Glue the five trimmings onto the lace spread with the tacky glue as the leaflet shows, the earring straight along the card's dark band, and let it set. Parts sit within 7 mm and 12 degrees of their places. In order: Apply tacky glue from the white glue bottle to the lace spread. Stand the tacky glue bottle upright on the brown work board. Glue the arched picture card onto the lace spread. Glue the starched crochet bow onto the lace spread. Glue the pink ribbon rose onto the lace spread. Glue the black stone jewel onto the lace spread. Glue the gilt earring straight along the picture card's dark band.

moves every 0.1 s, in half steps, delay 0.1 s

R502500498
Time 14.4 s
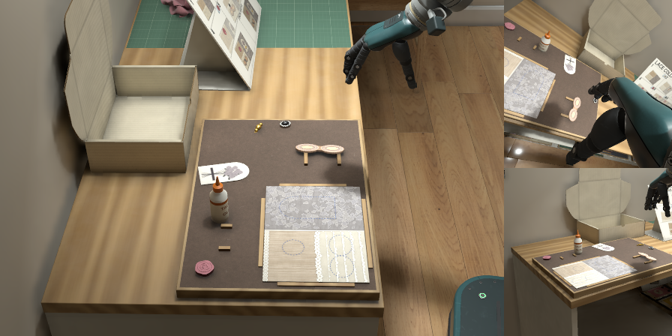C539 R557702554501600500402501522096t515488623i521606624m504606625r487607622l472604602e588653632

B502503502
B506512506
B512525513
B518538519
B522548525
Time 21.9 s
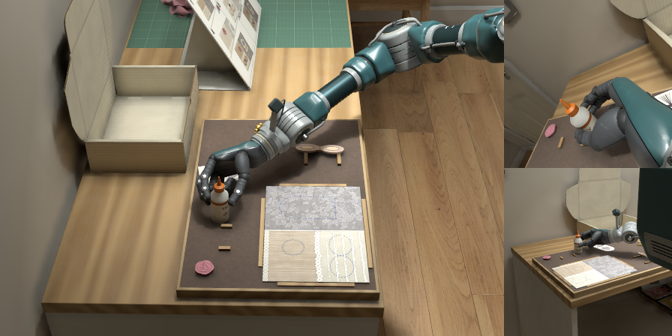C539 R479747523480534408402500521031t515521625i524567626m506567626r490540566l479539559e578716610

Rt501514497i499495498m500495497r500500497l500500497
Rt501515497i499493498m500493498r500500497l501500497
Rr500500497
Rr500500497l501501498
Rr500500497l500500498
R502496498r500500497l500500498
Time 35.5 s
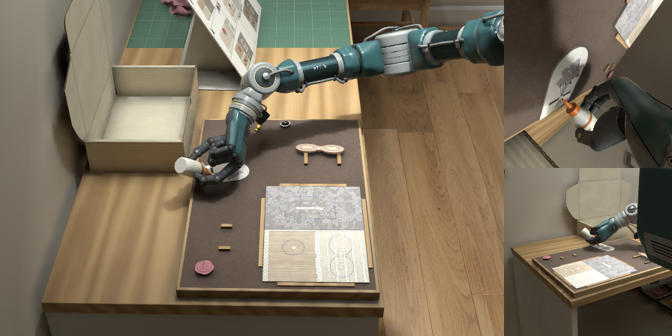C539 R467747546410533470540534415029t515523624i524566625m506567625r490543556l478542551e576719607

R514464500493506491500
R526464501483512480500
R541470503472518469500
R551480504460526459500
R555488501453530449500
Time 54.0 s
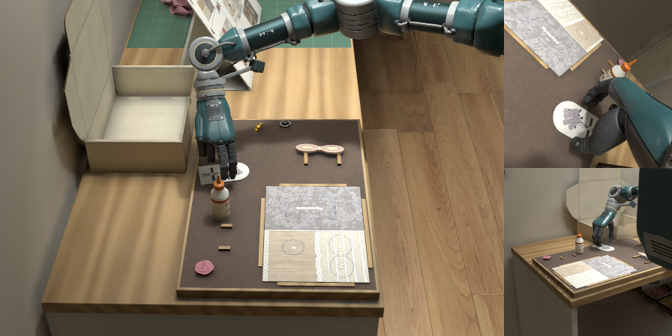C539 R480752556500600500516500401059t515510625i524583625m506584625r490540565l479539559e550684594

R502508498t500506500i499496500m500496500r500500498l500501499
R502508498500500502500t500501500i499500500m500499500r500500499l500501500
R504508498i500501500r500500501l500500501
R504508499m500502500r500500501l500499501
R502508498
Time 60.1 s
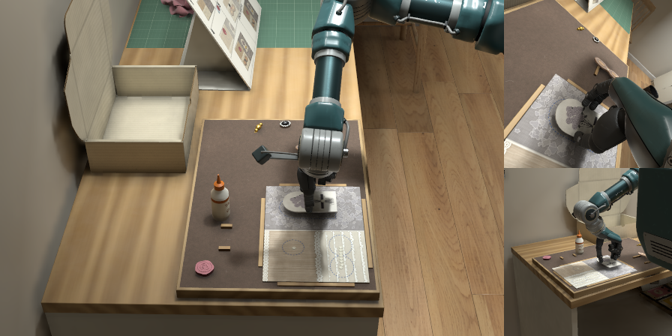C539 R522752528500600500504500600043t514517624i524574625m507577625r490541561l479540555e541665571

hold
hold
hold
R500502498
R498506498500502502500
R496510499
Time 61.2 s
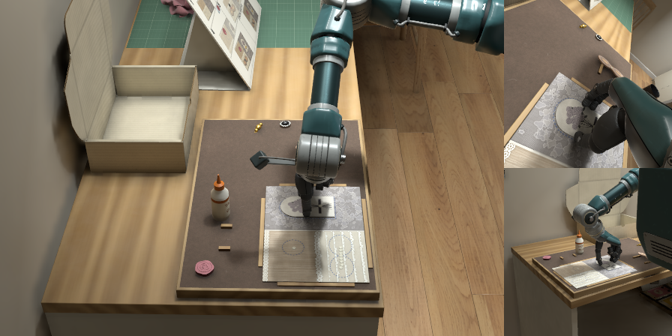C539 R521755528500600500505500600043t514517624i524574625m507577625r490541561l479540555e541667570

hold
hold
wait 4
R502498498t501501500i500502500m499500500r500500502l500500501
R502496498t501496500i500506500m500504500r500501503l500500503
R502494498t501494500i500508500m500506500r500500504
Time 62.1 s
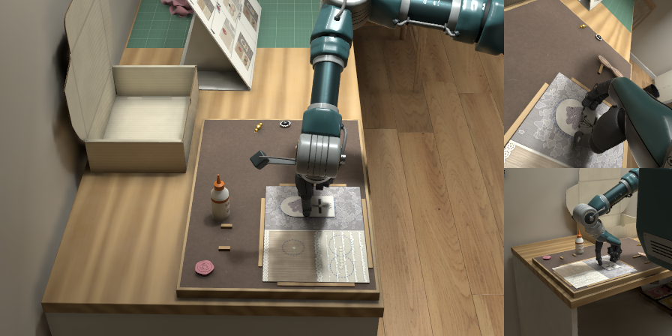C539 R521754528500600500505500600044t514517624i524575625m506577625r490541562l479540555e541667570

R502490498r500500502
R502484498r500500502l500500502
R502476498r500500502
R502470500
R502470500r500499501l500499501
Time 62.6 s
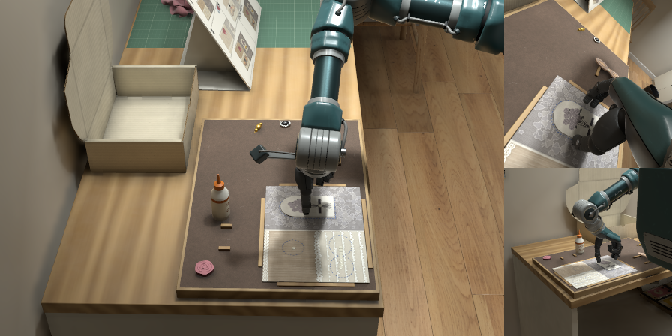C539 R521751528500600500505500600056t515511624i524582625m507583625r490541566l478540559e541665571

R502476500
R502488498
hold
Rl501500500
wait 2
Rt500498500i499504501m499495499
Rt500491501i496512501m498479489
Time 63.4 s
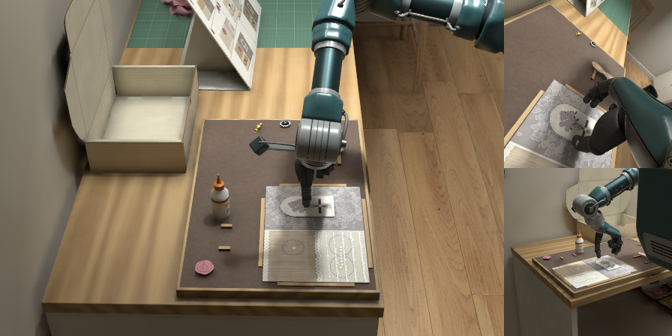C539 R521747528500600500505500600056t515511624i524582625m507583625r490540566l479539560e542662572

Rt500483500i494517500m499466471
Rt500480498i494517498m501469456
Rt500486498i495512498m502483463
hold
Rm500499493
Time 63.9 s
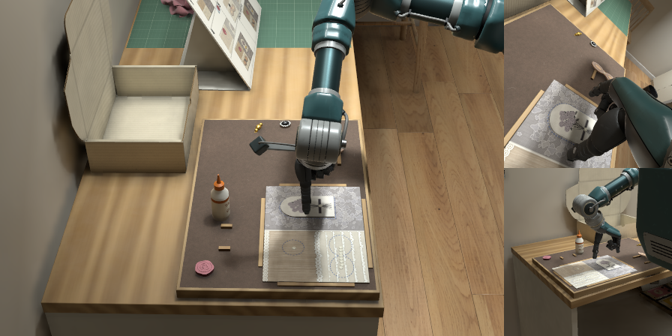C539 R521747528500600500505500600069t515490623i517604624m506544581r490540566l479539560e542662572

hold
hold
R513504551502504500500t500503501i499497501
R525510604502508500500t500508501i499491501
R533514633500508500500t500511501i500488501
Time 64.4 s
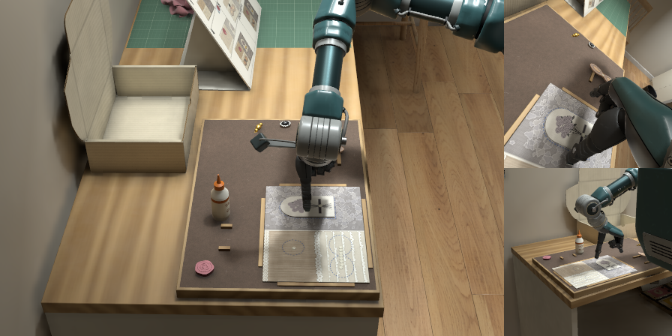C539 R522747535500600501506499600068t515489624i515602625m506543575r490540566l479539560e543662574

R532516627500508500500t500512500i500489497
R529516615500508500500t500510497i500490491e554498590
R525518604502506500500t500510491i500488484
R523518584502504500500t501512483i501489485
R518518562502504500500t501509485i502490491
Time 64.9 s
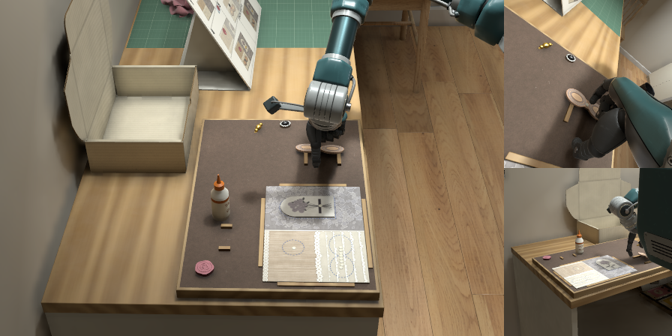C539 R529752566500600500513500599038t516509619i515580613m506543575r490540566l479539560e556661601

R511512537t501510490i501497497
R506510517t500504497i501496500
R503506506t500505499i500497500
Rt499500500i500499500
Rt500504500i500497499m500500497r500500498l500500498
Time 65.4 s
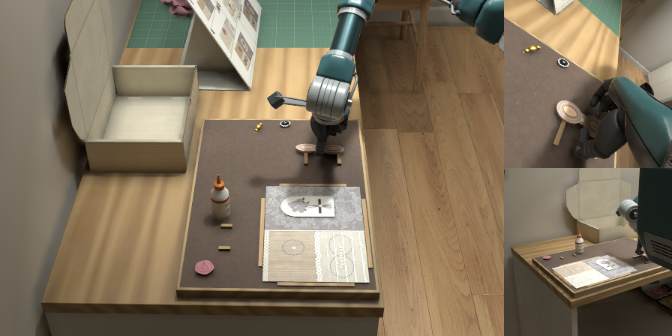C539 R531755573500600500514500599023t516520606i517572608m506543575r490540566l479539560e561663607

Rt500502500i500499500m500501500r499500500l500500499
Rt500501500i500498500m500501500r500500499
R501502496500502500500t501501500i500501500m500500501r500500501l500500501
R503508496i500501500
R503510496498500500500
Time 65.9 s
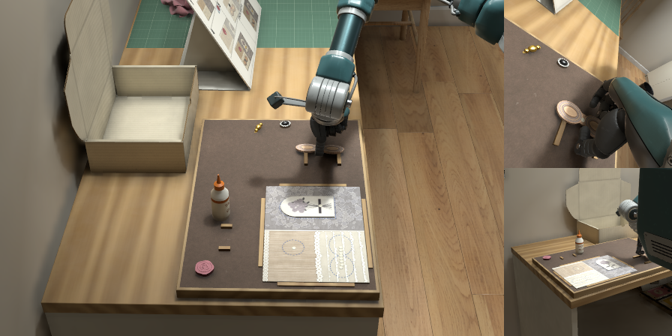C539 R531755573500600500515500599020t517522606i517571607m506544574r490540566l479539559e561663607

R503510496
R502510498
R502512498
R502512498
R502510498e501516504
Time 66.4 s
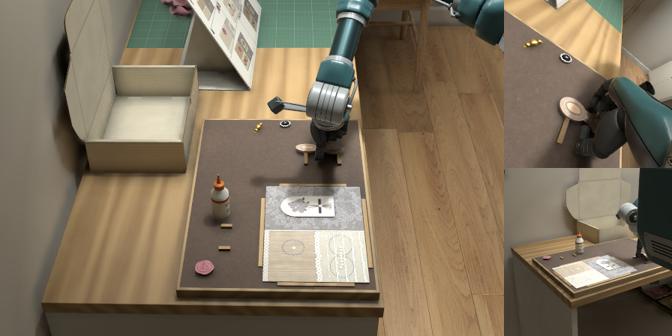C539 R531759573500600500514500599020t517523606i517571607m506543574r490540566l479539560e560665607

R502510500e503522506
R502510500e503520506
R502510498e500516502
R502498498
Ri500500501
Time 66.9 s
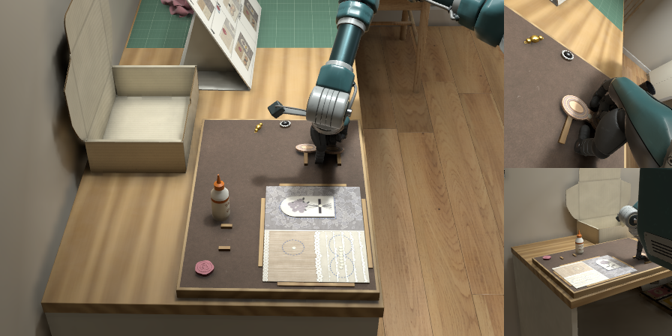C539 R531761573500600500515500599020t517523606i517572607m506543574r490540566l479539560e560669608

hold
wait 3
R502496498t500502500i500498500
R502492498t500505500i500495500
hold
R502496498i501495500
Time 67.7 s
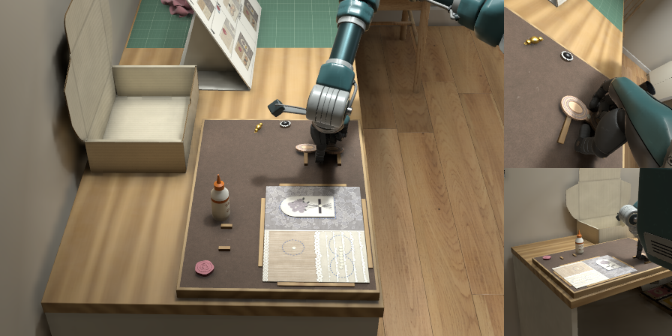C539 R531760573500600500514500599015t517526606i517568608m506543574r490540566l479539560e561668608

Ri500495500
Rt500501500i500495500
Rt500502500i500495500
Rt500503500i500495500
Rt500504500i500499500
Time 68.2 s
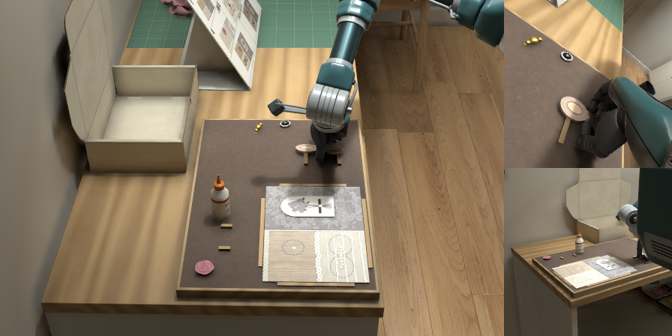C539 R531759573500600500514500599008t517529607i518562608m506543574r490540566l479539560e561668608

Rt500501499i500498499r500500499
Rt501502498i501496498m500500497r500500497l500500497
Rl501500497
Rt501503499i501495498m500500497r500500497
Rt500503499m500500497r500500497l501501498
Rm500500497r500500497l500500498
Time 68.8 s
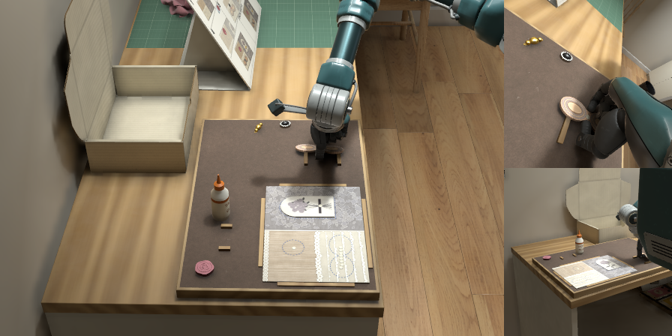C539 R531759573500600500514500599007t518530606i518562608m506543571r490540563l479539557e561668608

Rm500500497r500500497l500500498
Rm500500497r500501497l500500498
hold
hold
R502486498m500501498r499501499l500501499
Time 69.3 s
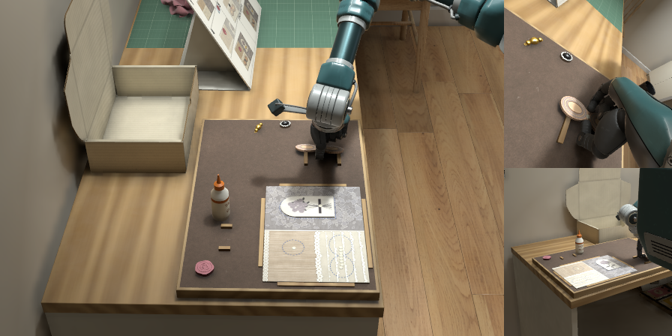C539 R531759573500600500514500599006t518531606i518562608m506544566r490541559l479540554e561668608

R501474494500498500500
R501468480500490500500
R503472463500480500500
R503476443502466500500e478480473
R505482427502456500500e469480460
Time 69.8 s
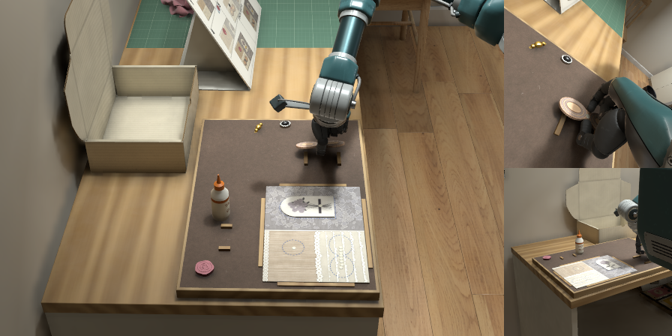C539 R531754569500600499507501600006t518532606i518562608m506544564r490541558l478541553e561665607

R505488409500444500500e463484450
R505494395500436500500e458490439
R506498386500430500500e457494431
R507498384500430502500e458494427
R507498384498430502500t499500500i501494497r500501499l500501499e465492428
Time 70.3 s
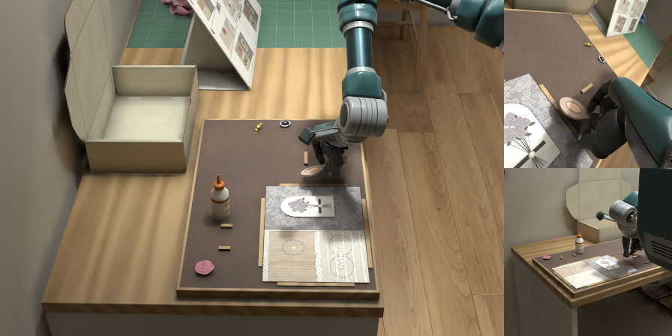C539 R532752546501600500457500591006t518532606i518562609m506544564r490541558l478541553e550662592

R507500382498430500500
R505500384500428500500
R506500386500430500500
R506500392500434500500
R507504400500440500500e487512457
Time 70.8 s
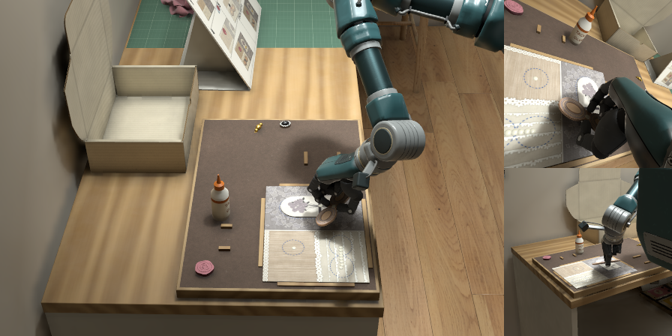C539 R534752516500600501412500547007t518531606i518561608m506544564r490542557l478542552e542660572

R506510419498450500500e490540481
R502516437498460500500e492558499
R501518460498474502500e494546501
R501518474498484502500e496526499
R502514486
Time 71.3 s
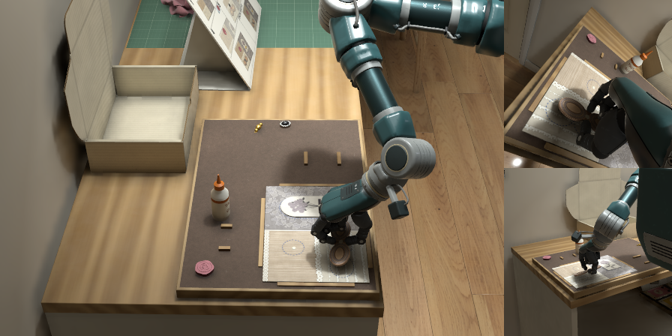C539 R535755497500600500400500507007t518531606i518561608m506544564r490542557l478542552e540668566

R501510494500498500500
R502506500
hold
hold
hold
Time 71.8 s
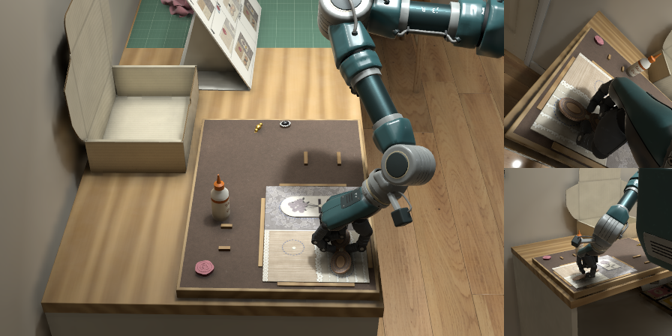C539 R535757495500600500400500504007t518531606i518561608m506544564r490542557l478542552e539670565

R502502498
R501506496
R501510496
R502512498
R504512499500500498500
R504514499e501522506
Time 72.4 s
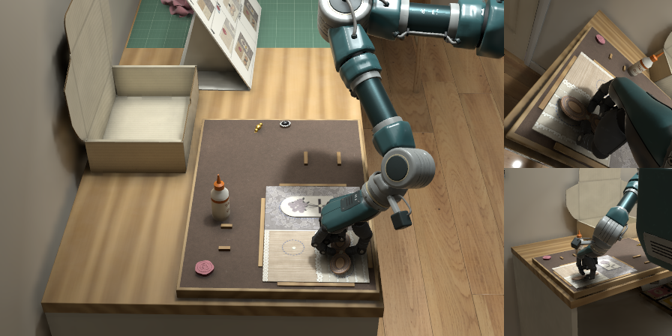C539 R535759495500600500400500504007t518531607i518561608m506544564r490542557l478542552e539672564

R502514500e502532512
R502500498500500500500e500498500
Re499486494
hold
R502500500
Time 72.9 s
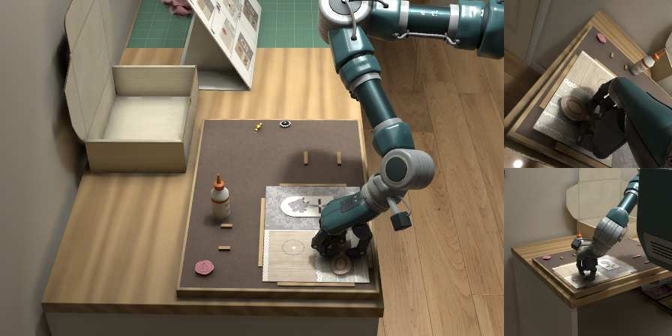C539 R535759495500600500400500504008t518530607i518561608m506544564r490542557l478542552e539673565

hold
hold
hold
R502502500
R502506500t498503498
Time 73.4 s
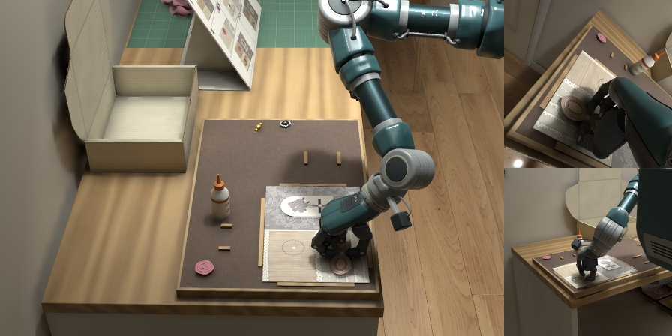C539 R535759495500600500400500504008t518530607i518561608m506544564r490542557l478542552e539673565

R502508498
R502510498
R502500500
R502498500
hold
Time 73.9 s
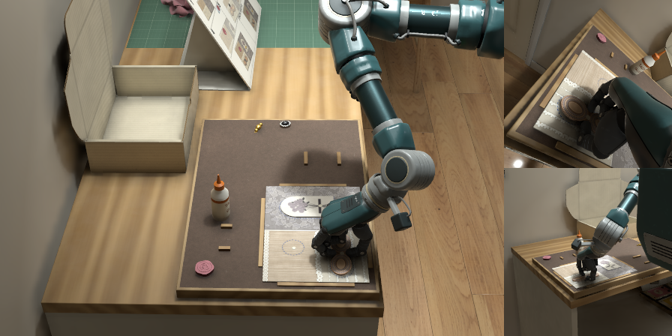C539 R535759495500600500400500504008t517530607i518561608m506544564r490542557l478542552e539673565

hold
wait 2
R502500498t500501499i501497499
R502498498t501500500i500499500
R502496498t500499500i500501500
R502492498t499498500i499502500
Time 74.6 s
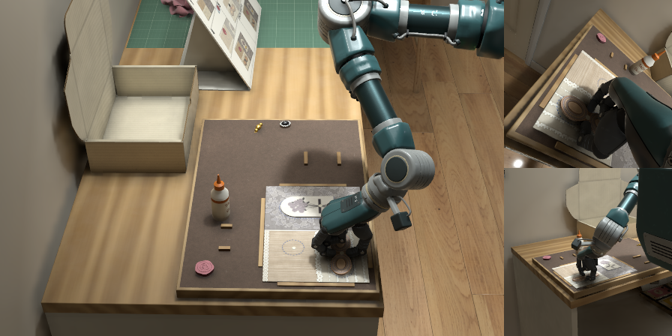C539 R535759495500600500400500504008t517530607i518562608m506544564r490542557l478542552e539673565

R500486498t499497500i499503500
R496478499t500497500i500503500
R481474496500498500500t500492500i499508500m500499504r500499504l500499501
R461474495500494500500t498490500i499512500m500499507l501497503
R434480492502490500500m500499507l500499503
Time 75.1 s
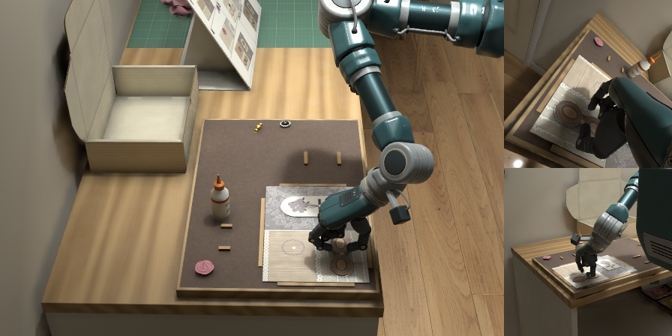C539 R534755495500600500400500503015t517525607i517567608m506544565r490542558l478541552e540670566

R412486489502486500500t499496499m500500505r500500502l500500502
R391492486500484500500m500500503r500500502l500500502
R375498484500482500500t501500500m500500502r500500502
R369504484500480500500r500500502l501500502
R369506484500480502500r500500502
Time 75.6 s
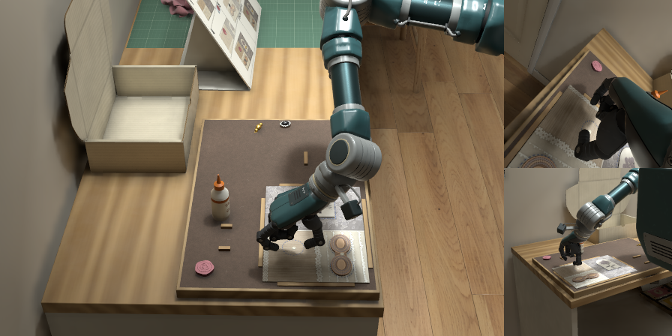C539 R509752492501600500400501491028t515517606i516577608m506543573r490541563l478540556e540666569

R377506485498480502500r500500502l501500502
R387508486498482502500l500500502
R410512489500486502500r500499501
R434514490500490502500r500499501l500500501
R463512493
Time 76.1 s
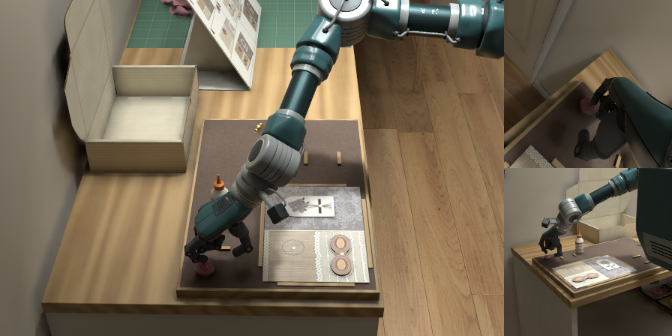C539 R478754489501600501403501475028t516517607i516577608m506543574r490541565l478540559e539671562

R481510496498496502500
R496506497
hold
hold
hold
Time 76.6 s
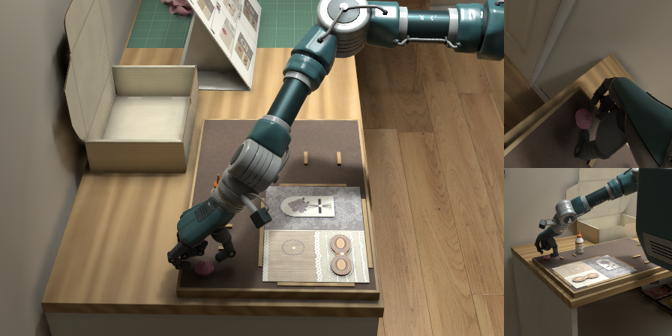C539 R472756488500600500404500472028t516517607i516577608m506543574r490540566l478540559e538674559

R502502500
R504506499502500500500
R504510498
R504510498
R504510498
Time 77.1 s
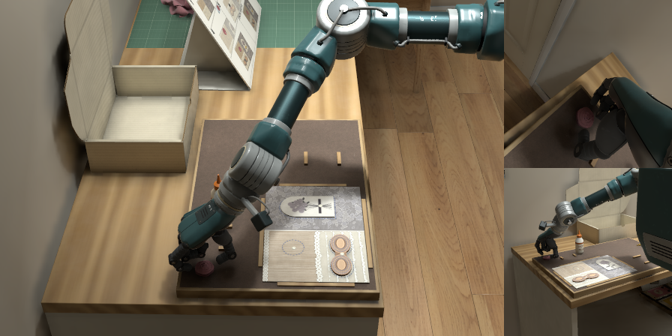C539 R473758487500600500404500472028t516517607i516577608m506543574r490540566l478540559e538675559

R504510499
R502510498
R502510498
R502510498
R504510499
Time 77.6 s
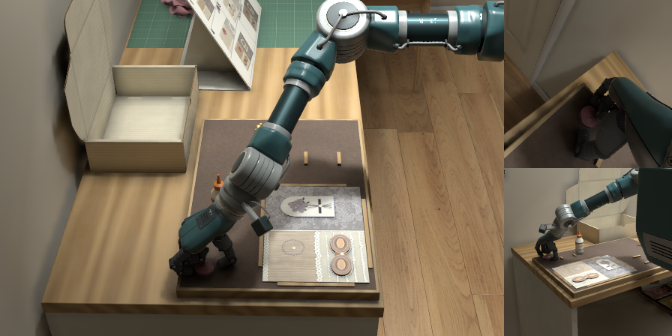C539 R473760487500600500404500472028t516517607i516577608m506543574r490540566l478540559e538677558

R502498500
Rt500499500i499500500
hold
hold
hold
hold
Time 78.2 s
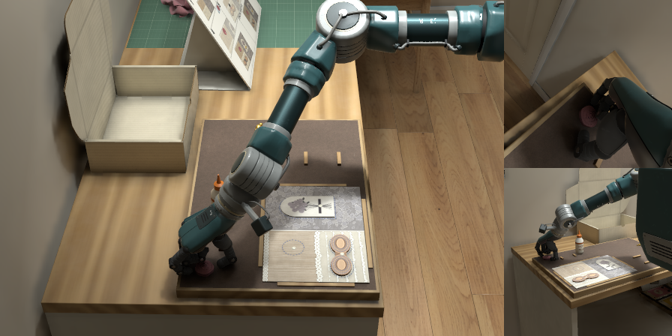C539 R473760488500600500404500472028t516517607i516577607m506543574r490540566l478540559e538677558

Rt501505500i501495500
hold
Ri501495500
Rt500503500i500495500
Ri500495500
R504500498i500495500
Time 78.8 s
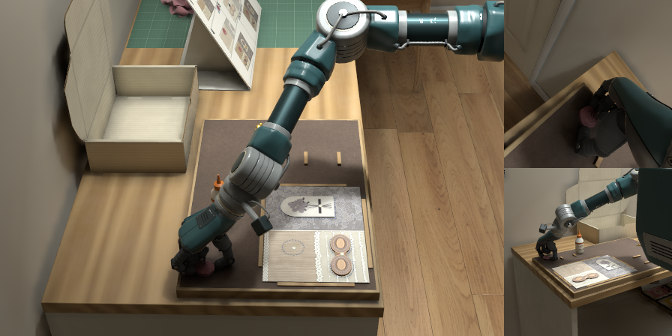C539 R473760488500600500404500472019t517522607i517570608m506543574r490540566l478540559e538677559

Rt500498500i500499500
Rt500501499i500498499m500500499r500500498l501500499
R502502498m500500497r500500497l501500497
R502504500t501505499i501496499
Rm500500497r500500497l500500498
Rm500500497r500500497l500500498
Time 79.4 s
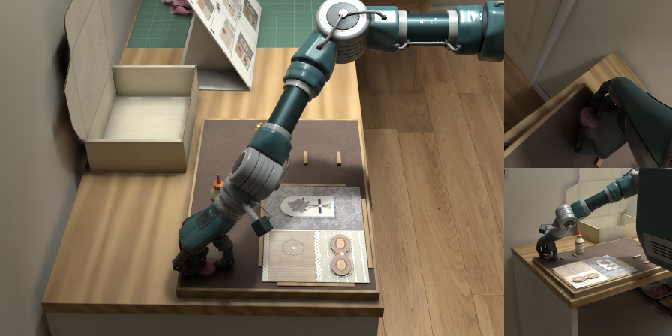C539 R473761487500600500404500472018t517523606i517568607m506543571r490540563l479540557e538677558

Rt500503499i500496499m500500497l500500498
R502504498m500500497r500500497l500501498
Rm500500497r500501498l500501498
hold
hold
R502488500m500501499r500501499l500501499
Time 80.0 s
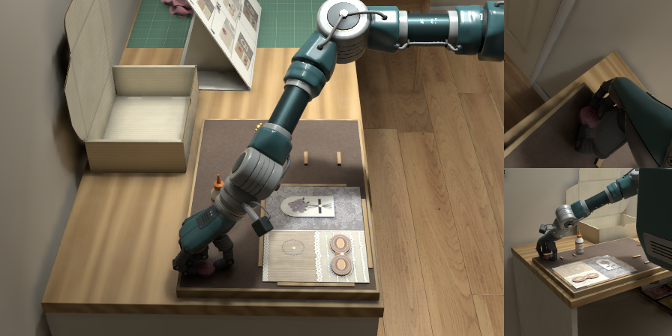C539 R473761487500600500404500472017t517524606i517568607m506543566r490541559l478541553e538677558

R506474499
R514464502500502500500
R531466506i501495498r500501499
R548470512
R567478518
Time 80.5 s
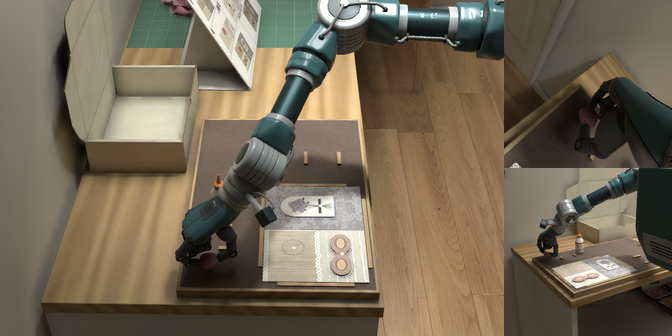C539 R476755488500600500404500472017t517524606i517568608m506544565r490542558l478542552e539672561

R586486523
R600494528
R604500529
R600504528
R586510523
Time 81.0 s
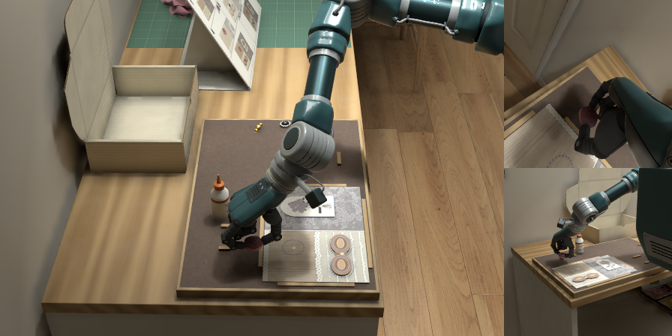C539 R498752495500600500404500473017t517524606i517568608m506544565r490542557l478542552e542667575

R569516517
R548520512
R529520506
R514516502
R506512499
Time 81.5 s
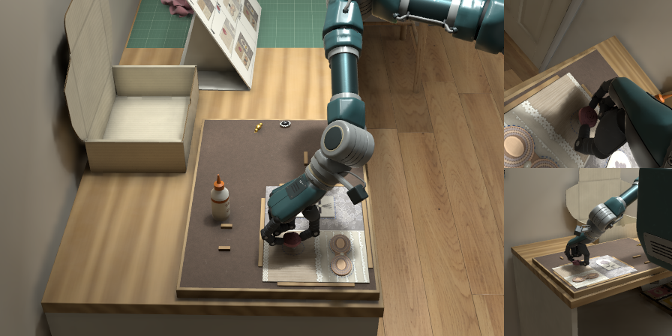C539 R513755500500600500404500473017t517524606i517568608m506544565r490542557l478542552e544669581

R502506500
hold
hold
hold
R502502498
R502504500498500500500
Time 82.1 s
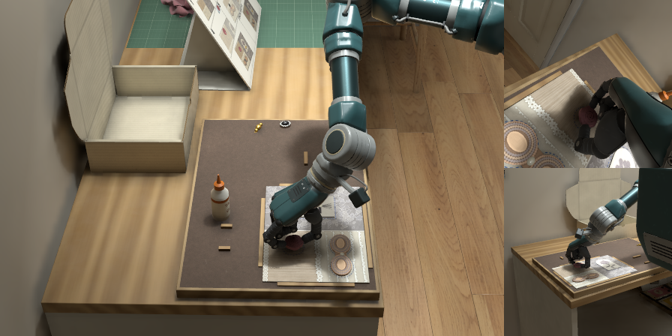C539 R514757500501600501404501472017t517524606i517568608m506544565r490542557l478542552e544670581

R502508500
R502508502
R502510500
R502510498
R504510498
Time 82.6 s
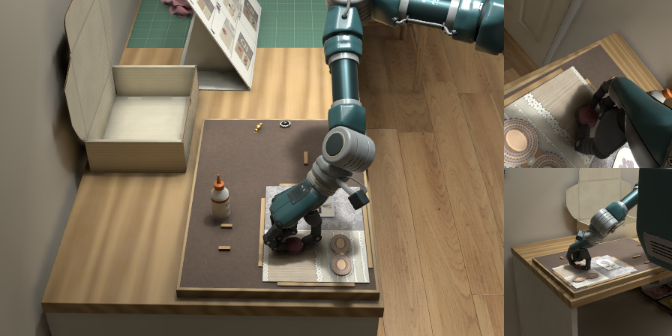C539 R514759501501600500404500473017t517524606i517568608m506544565r490542557l478542552e544672582

R504508498
R502498498
Rt499501500
hold
hold
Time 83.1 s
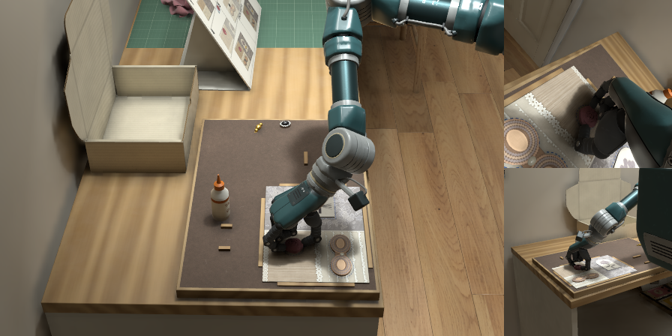C539 R514760500501600500404500472017t517524607i517568607m506544565r490542557l478542552e544672581

R502500500
hold
Ri500497499
R504498499t500501500i500499500
R504496499t500499500i500501500
R502494498t500498500i500501500
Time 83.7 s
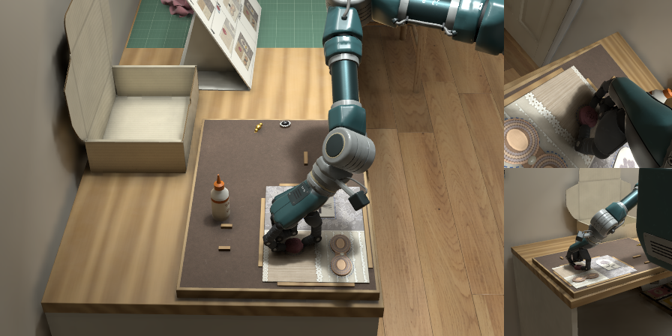C539 R514759501501600500404501472018t517524607i517569608m506544565r490542557l478542552e544672582

R502490498t500497500i500502500
R502484498500500502500t500497500i500502500
R501480506t499495500i499505500m500499503r500500502l500499502
R500476518t499497500m500500506r500500504l500498503
R501474538m500500506r500499503l500499502
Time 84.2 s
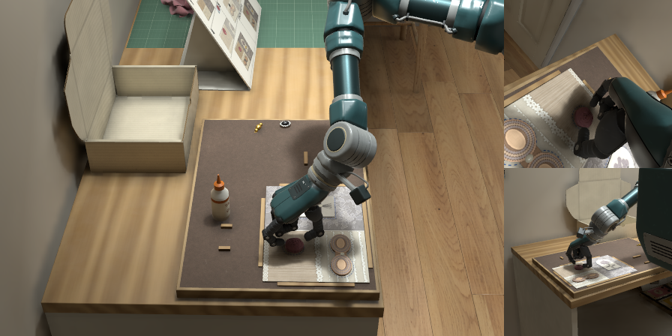C539 R514756502500600500404500473025t517519607i516574608m506544567r490542559l478541553e544670583

R502478562m500500505l501498503
R501484587500502500500m500500504r500500502l501499503
R501492607r500500502l501499503
R503498619
R502502625502502500500r500500502l500500502e588514602
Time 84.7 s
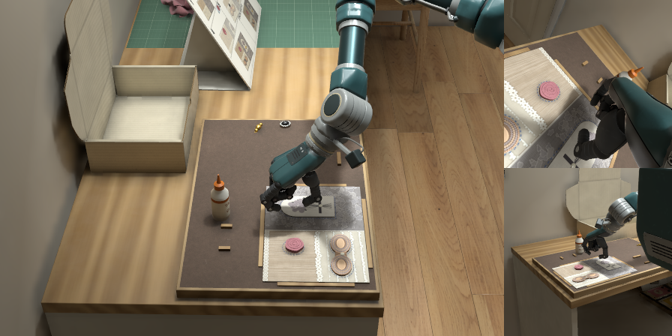C539 R514752523500600499404499474026t516518607i516575608m506544574r490541563l479539558e554666599

R502502627e599532598
R502502629502502500500r500500502e606528589
R502502629r500499501e608528575
R502502627500502500500
R502502627r500499501
